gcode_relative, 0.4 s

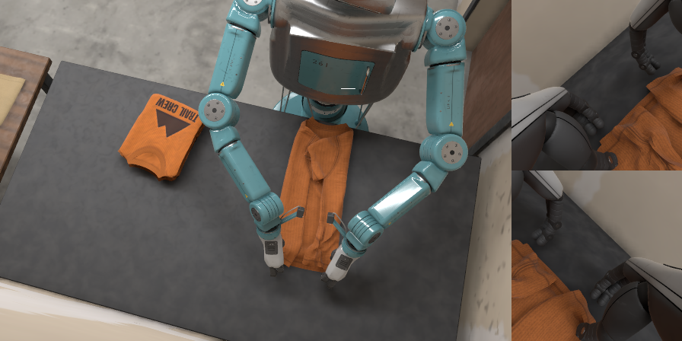R 647 -54 35, -9 11 -99, 98 17 -7, 39, tips 15 20 124, 21 74 126, 4 74 125. L 647 92 35, -9 -11 -99, -98 17 7, 38, tips 15 -20 124, 21 -73 125, 4 -73 126. Base. Camera 876 -43 1528, -30 -8 -95, -21 98 -2

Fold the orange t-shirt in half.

T1 G91 G1 X2.1 Y0.0 Z-17.7 A0.0 B0.0 C0.0 S38.6
T2 G91 G1 X2.1 Y-0.1 Z-17.2 A0.1 B-0.4 C-0.4 S38.5
